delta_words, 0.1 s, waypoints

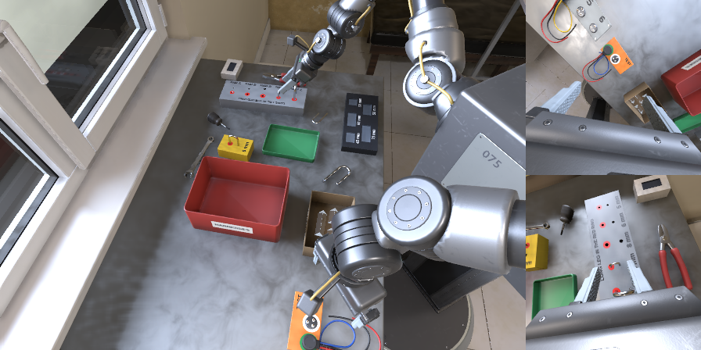R 47 749 872, -59 79 13, 22 0 98, 48. L 109 588 155, 0 100 0, -45 0 90, 110. Camera 846, -3 83 56, 100 4 0

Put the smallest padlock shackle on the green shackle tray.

R down 1 ccw 1 L left 1 tipaway 0
